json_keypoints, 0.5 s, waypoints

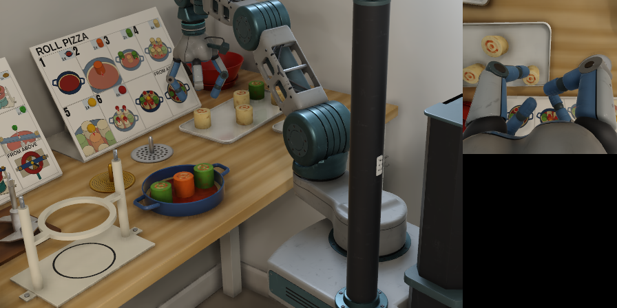R 698 -90 107, -1 0 -100, 57 82 0, 59, tips 0 -39 157, 21 0 125, 0 39 157, -21 0 125. Camera -734 979 812, 70 -57 -44, -65 -76 -5
{"arm": {"points": [699.8, -90.2, 227.5, 675.8, -122.2, 107.6, 721.0, -57.4, 107.3], "thumb": [0.0, -38.8, 157.5], "index": [20.8, 0.0, 124.6], "middle": [0.0, 39.1, 157.4], "ring": [-20.8, 0.0, 124.6]}}

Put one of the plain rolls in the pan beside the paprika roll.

{"arm": {"points": [711.3, -111.0, 219.8, 691.3, -144.6, 99.7, 733.1, -77.9, 99.8], "thumb": [0.0, -39.4, 157.3], "index": [20.9, 0.0, 124.5], "middle": [0.0, 39.5, 157.0], "ring": [-20.9, 0.0, 124.5]}}
